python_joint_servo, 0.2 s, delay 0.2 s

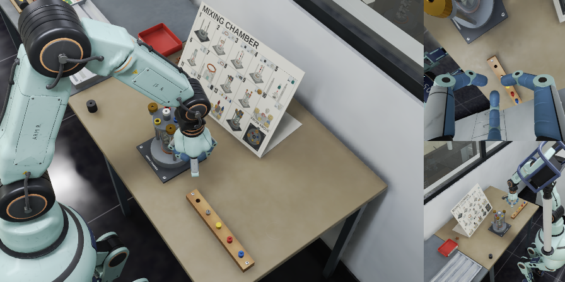R joints 10 11 124 4 36 47, 353 -64 167, -1 1 -100, 50 -87 -1, 26, tips 0 -21 132, 18 10 133, -18 11 133. Torso joints 219. Base. Camera -9 -684 1235, 33 49 -81, 82 -57 -1
arm.servo_j([0.178, 0.186, 2.173, 0.072, 0.621, 0.818])
arm.gripper.move(0.026)
arm.move_thumb(0.000, -0.021, 0.132)
arm.move_index(0.018, 0.010, 0.133)
arm.move_middle(-0.018, 0.011, 0.133)
torso.move(0.219)
base.move(0.000, 0.000, 0.000)

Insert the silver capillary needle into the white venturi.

arm.servo_j([0.344, 0.406, 2.174, 0.150, 0.407, 0.574])
arm.move_index(0.019, 0.010, 0.133)
